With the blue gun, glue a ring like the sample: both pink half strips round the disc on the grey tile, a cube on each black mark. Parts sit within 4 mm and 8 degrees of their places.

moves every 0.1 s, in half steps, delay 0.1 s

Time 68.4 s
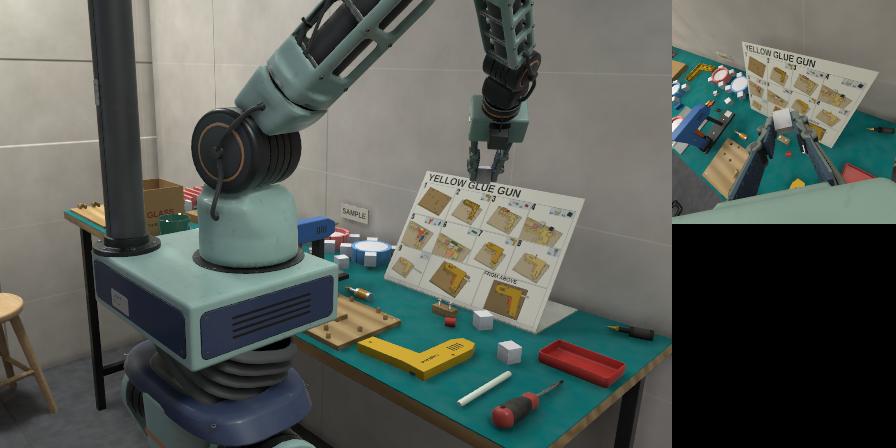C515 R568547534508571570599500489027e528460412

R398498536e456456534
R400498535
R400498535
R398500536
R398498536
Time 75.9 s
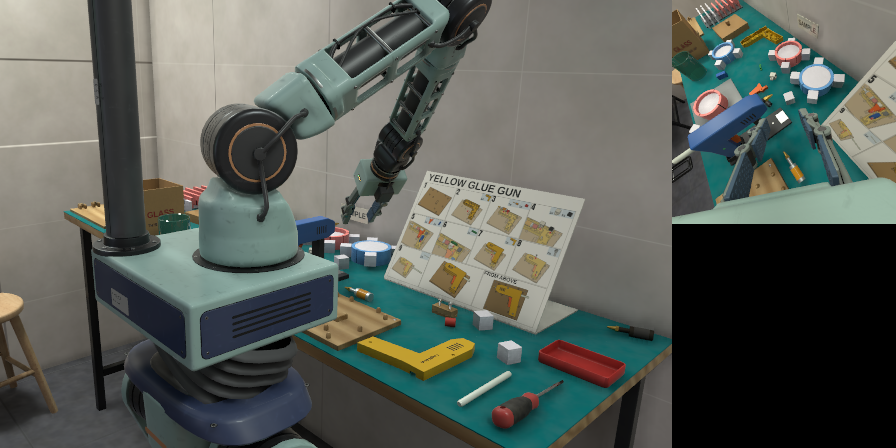C515 R519586586474571565593501536053e542483470

R526572560502492499500
R493576564499494498500
R471574563
R456570559
R452566554
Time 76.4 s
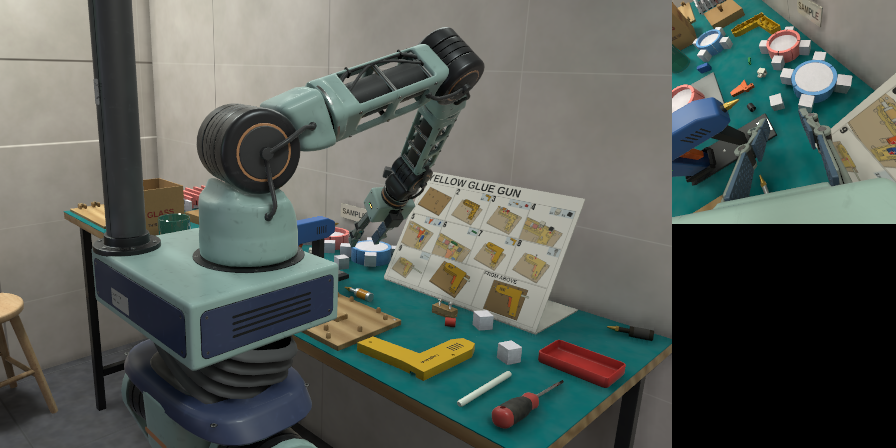C515 R518607602470571564591501541053e542503488

R458552544
R470538531
R483518516502500499500
R493506505502500499500
hold
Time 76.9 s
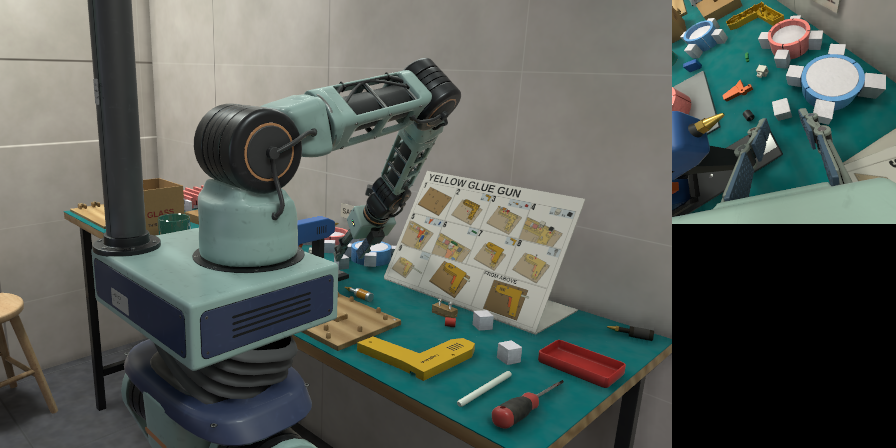C515 R511616609471571564591500541053e537511495

hold
hold
hold
R493506510500498500500e500516504
R487514521500496500497
R484524529500496500500
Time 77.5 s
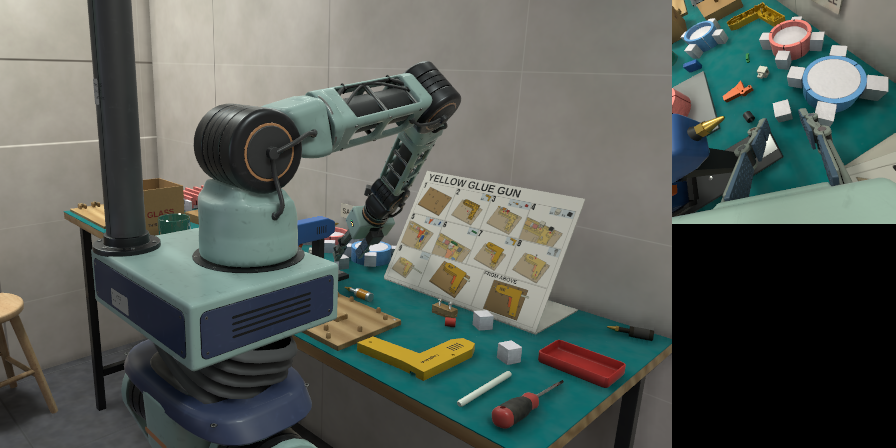C515 R510617611470571564591500542053e537514497

R483528531500496500500
R485528526
R491522519
R496512511
hold
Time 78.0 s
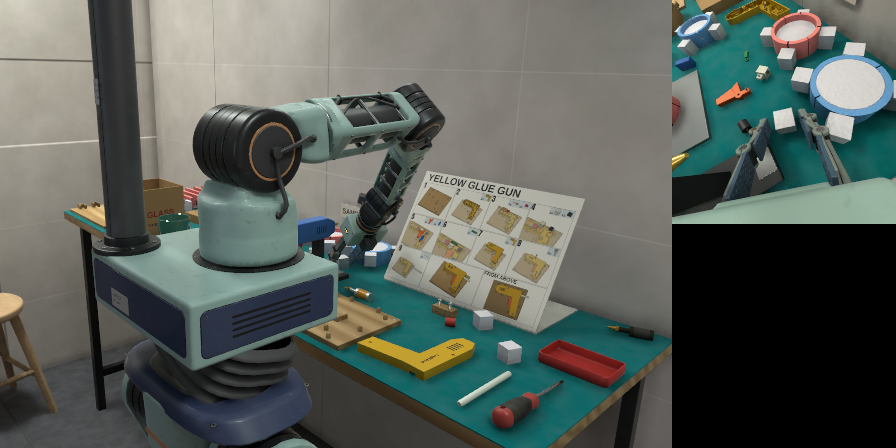C515 R506623618469571563590500544050e532522502

hold
R500498500500500500476
hold
R500500500
hold
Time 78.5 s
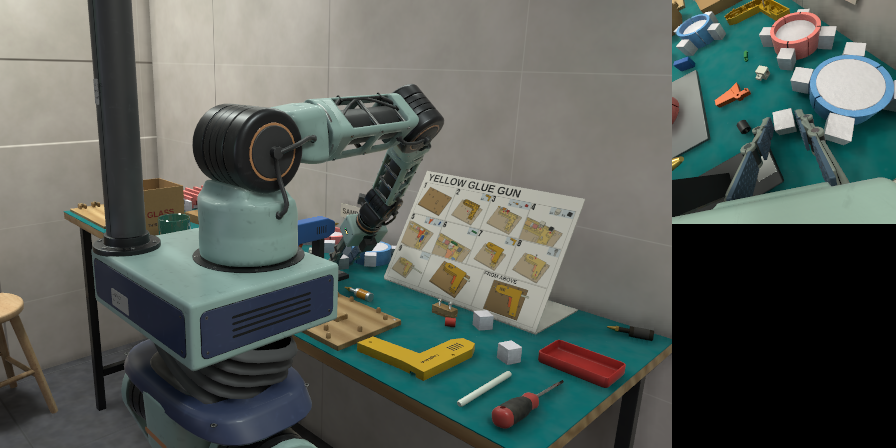C515 R506623618469571563590500544031e532522502

hold
hold
hold
hold
R503480492
R510460483
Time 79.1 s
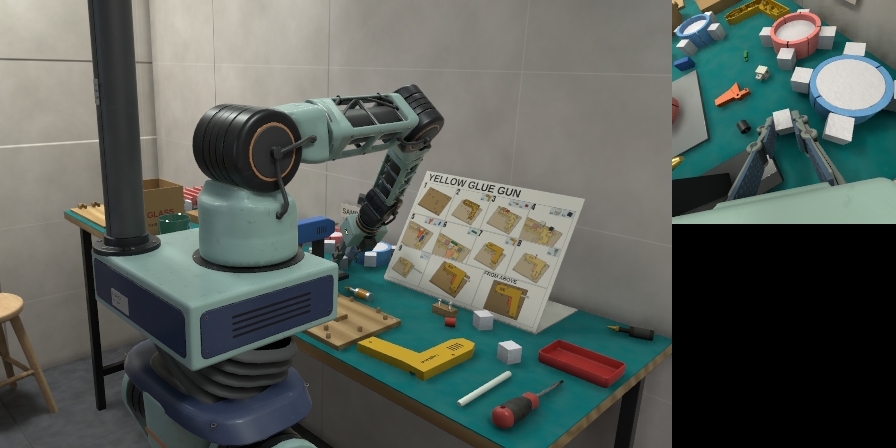C515 R506623617469571563590500544027e533520501

R521442469
R530434459
R538430453
R540430447500500500500
R537426449500502500500
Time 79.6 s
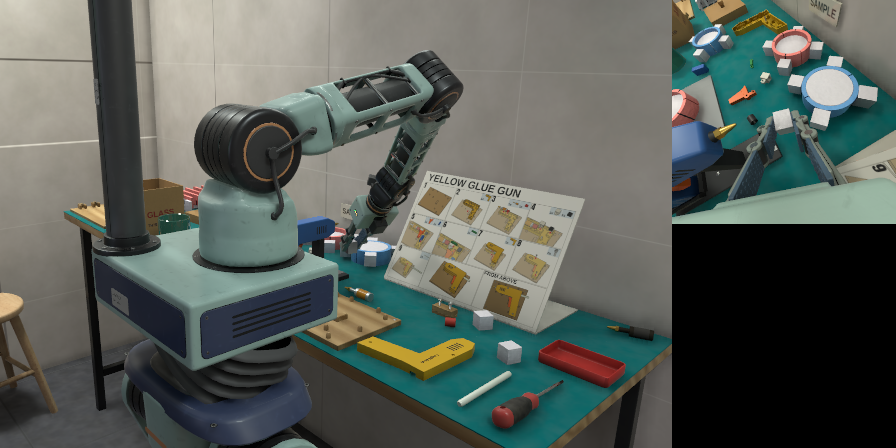C515 R514606607470571564590499544027e540503489

R535420450501506502500
R531420451499510503500
R530416454498514501500
R524416459498516501500
R521422463500516500500
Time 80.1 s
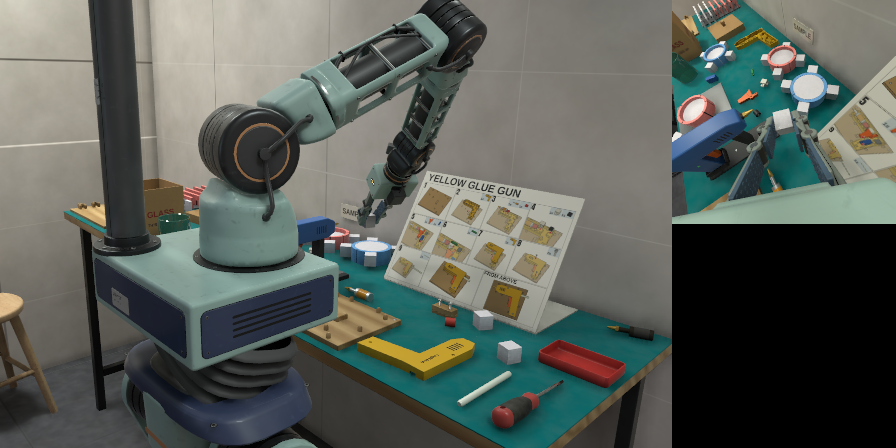C515 R523583593475571566594500535027e539481474

R518436470500514500500
R511454480500510500500
R505476491500506500500
hold
hold
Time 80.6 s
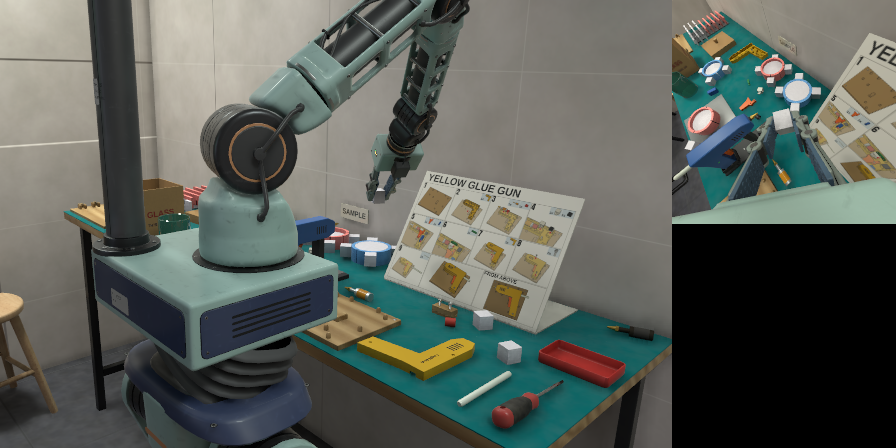C515 R526571587482571569597499525027e535470467

hold
hold
B500501500
B499503500
B498506500
B497509500
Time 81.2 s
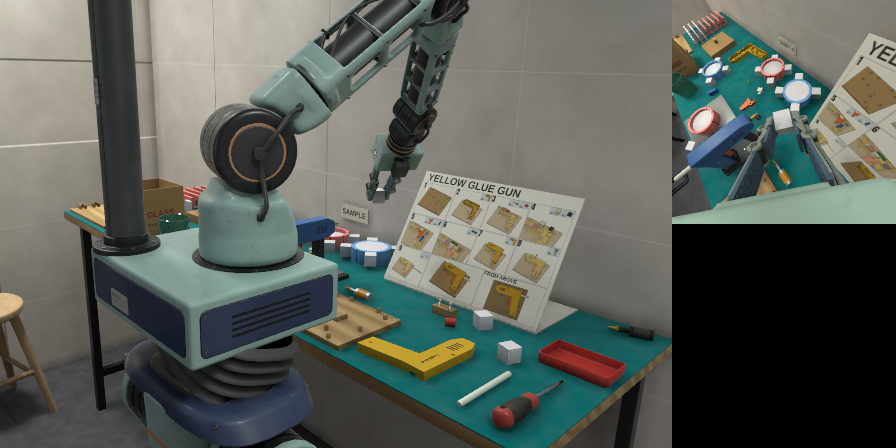C515 R526571588482571568597500526027e534471468

B496511500
B495513500
B495515500
B494518500
B493520499
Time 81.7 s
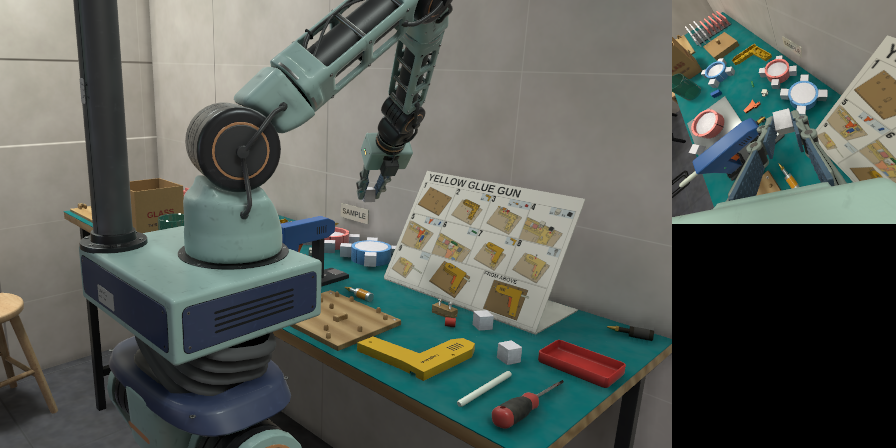C515 R519571591482571569597500526027e527471472

B493522499
B492524500
B491525500
B490528500
B490529500
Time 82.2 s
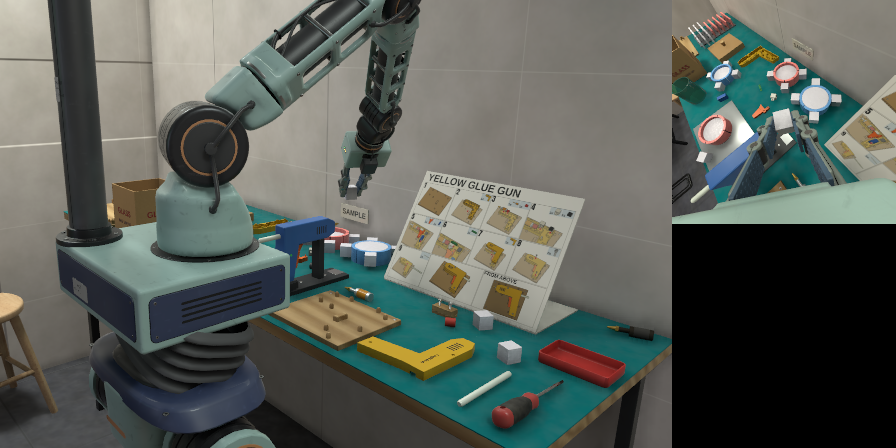C515 R507571598482571569597500525027e514471479

R500500500 B490531499
B489532499
B489533500
B488534500
B488536499
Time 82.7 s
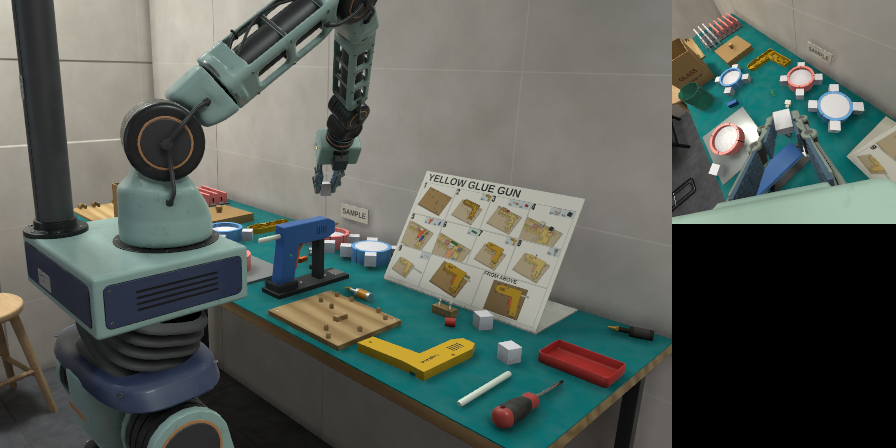C515 R491571606482571569597500525027e497471487

B488537499
B487538500
B487538500
B487538500
B487539499
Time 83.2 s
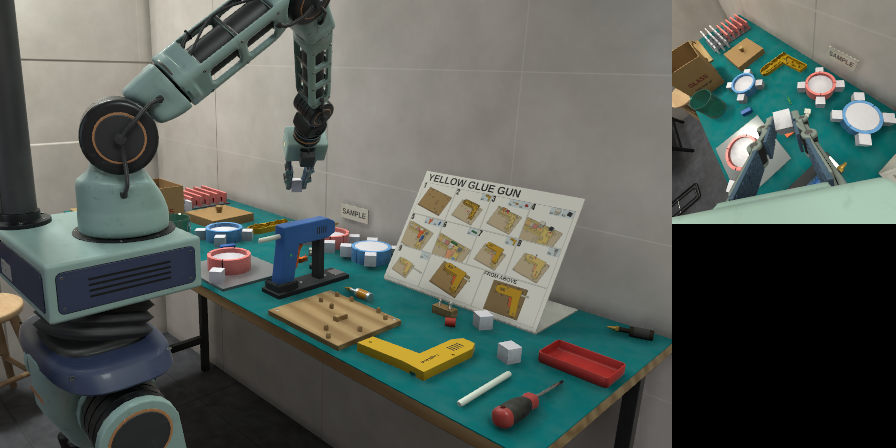C515 R471571617483571569597499525027e478471498

B486540499
B486540500
B487539500
B487539499
B487539499
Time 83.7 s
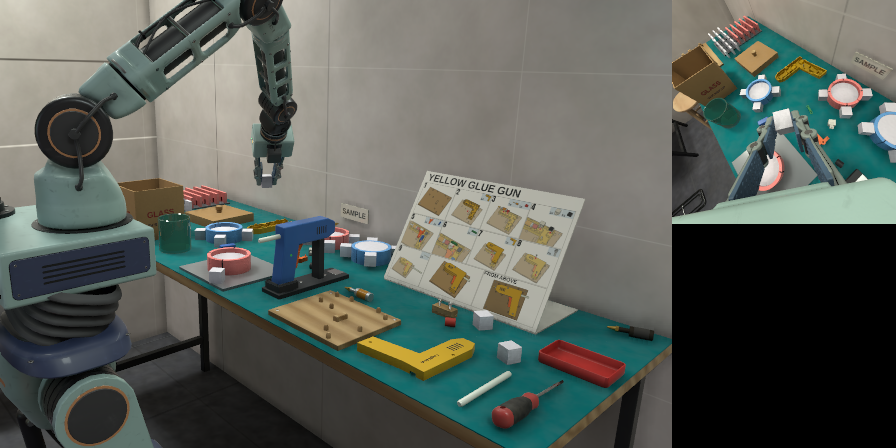C515 R451571628483571569597500525027e457471509

B487538500
B487537500
B487537499
B488536499
B489534500
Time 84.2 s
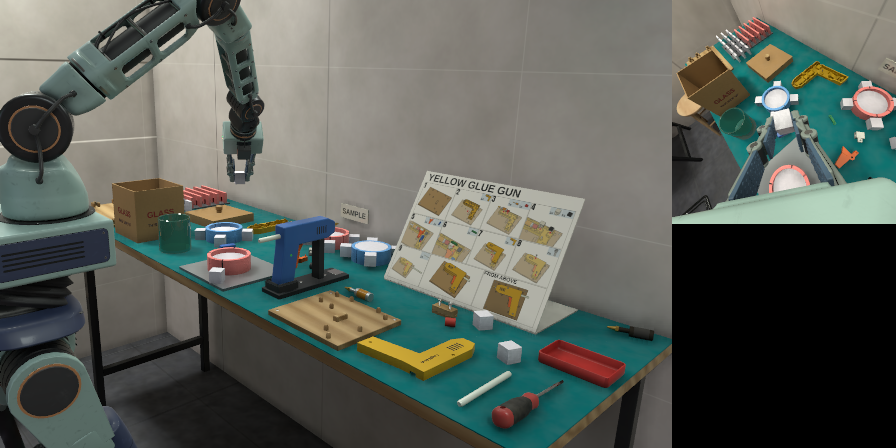C515 R432571638483571569597499525027e438471519

B489533500
B489532500
B489531500
B490529499
B491527499
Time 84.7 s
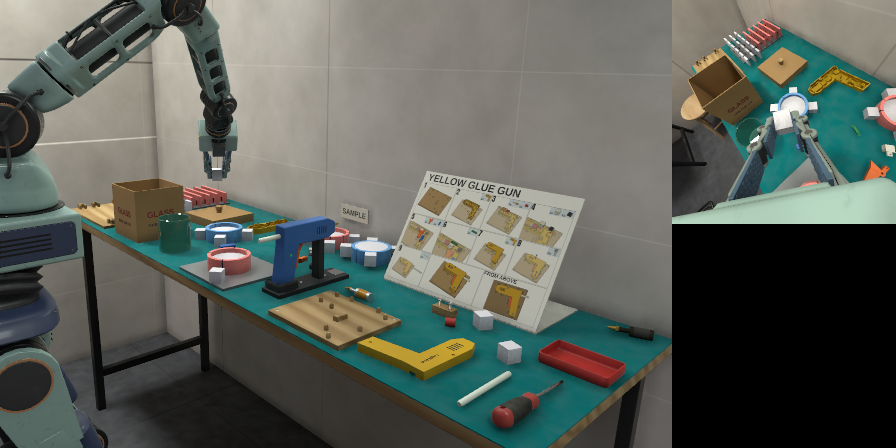C515 R416571647483571569597499525027e422471528

B491525500
B492524500
B493521500
B494519500
B494517500
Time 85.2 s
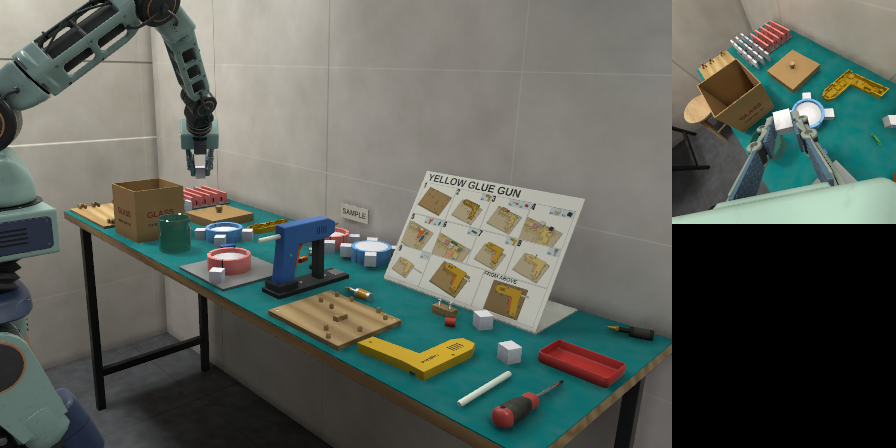C515 R404571654483571569597499524027e410471534

B495515499
B495513499
B496511500
B497508500
B498505500
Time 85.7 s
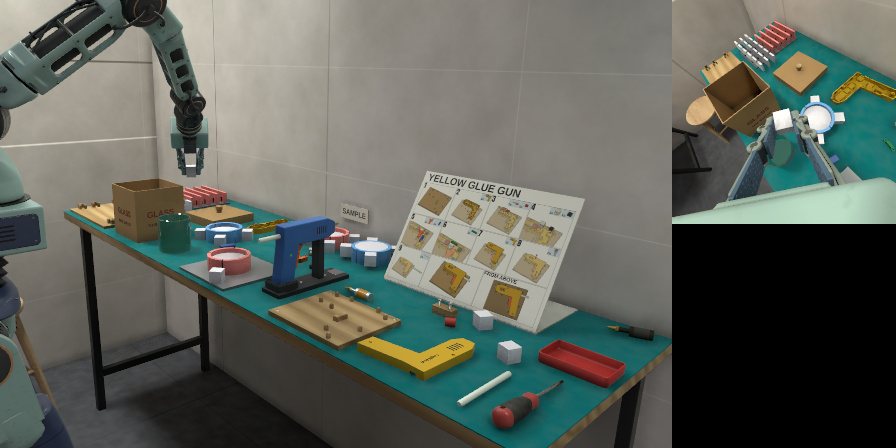C515 R397571657483571569597499524027e404471537

B499503500
hold
hold
hold
R515512489500504500500
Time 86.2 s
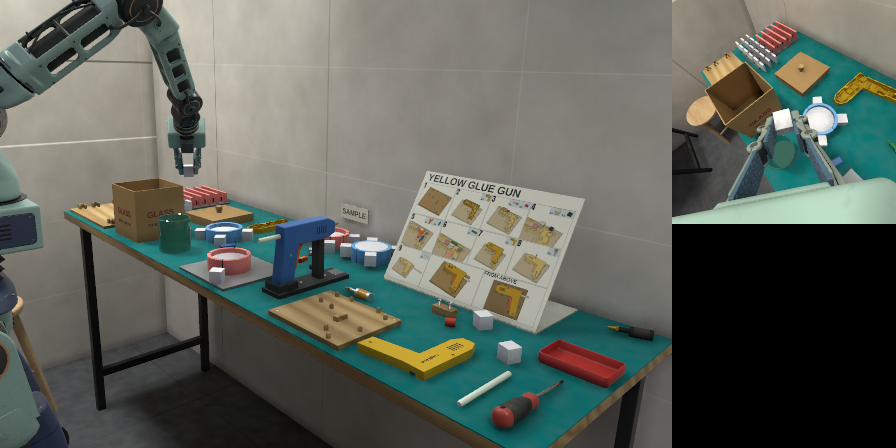C515 R396571658483571569597500524027e403471538

R533528475500510500500
R551542462500514500500
R561550456500516500500
R563558450500518500500
R567558449500518500500
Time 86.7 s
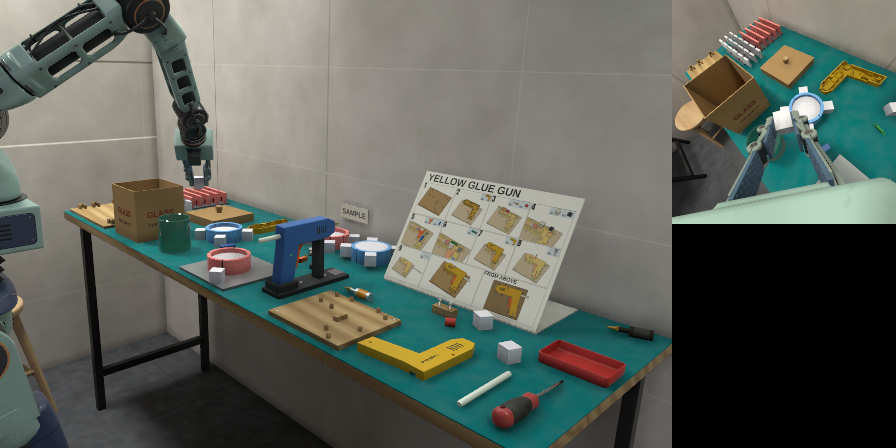C515 R408581649491571570599499513027e411476531

R569558448500518500500
R569558448500520500500
R567558449498520501500
R562554453498518501500
R549544463500514500500
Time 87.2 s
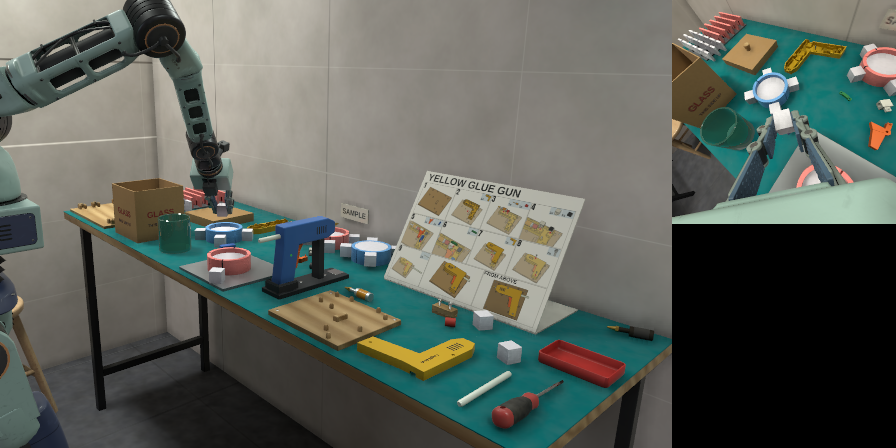C515 R427597635504571570600500495027e420487521

R536532471500510500500
R518514486
R507504495500502500500
hold
hold
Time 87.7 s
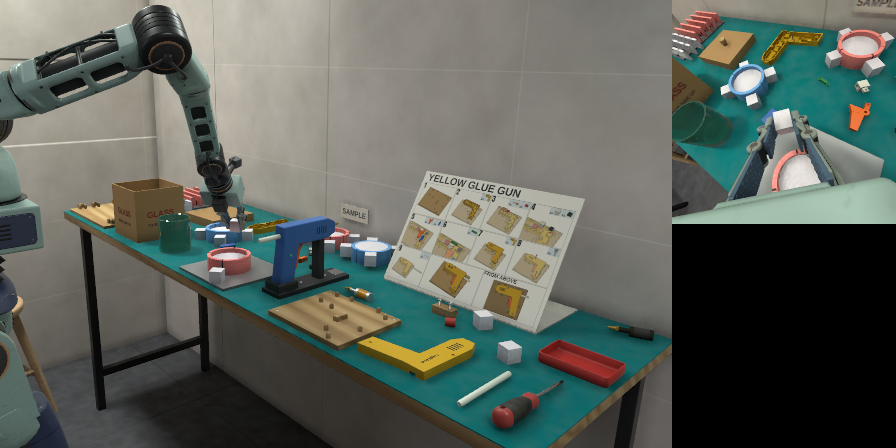C515 R434603630508571570599500489027e423491518

R502522504
R504546505
R504564505
R505572502
R503562501
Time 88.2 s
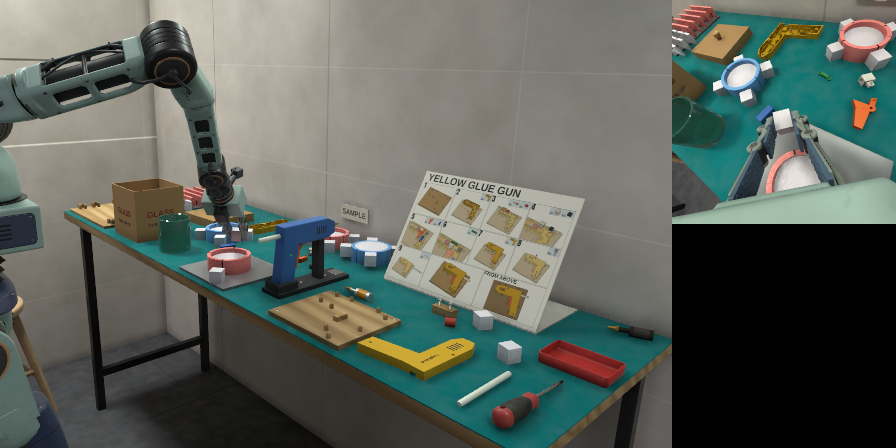C515 R435613631508571570599501489027e426503519

R502544499
R500522500
R502506499499502498500
hold
hold
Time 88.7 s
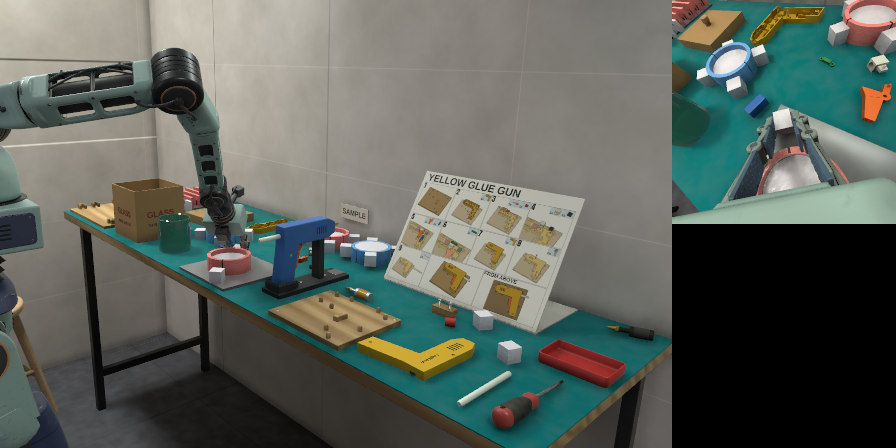C515 R435621631509571570599500488027e428509520

R500502500500500500516
hold
hold
hold
R499494498
